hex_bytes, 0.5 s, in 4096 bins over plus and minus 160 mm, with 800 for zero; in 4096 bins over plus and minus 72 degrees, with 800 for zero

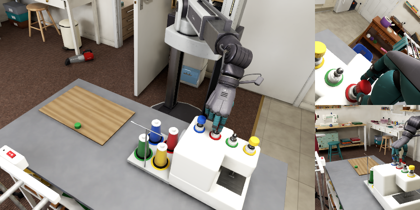R 240 523 518, 1 100 0, -44 0 -90, 22, tips 15 26 122, 24 62 123, 6 63 123, -8 28 66, -17 31 57. Base. Camera 798, 4 65 76, 100 -6 0

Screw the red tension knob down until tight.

7DD7F98027FE809E52EC78008008008008008008008008008018037EE800800800800800800
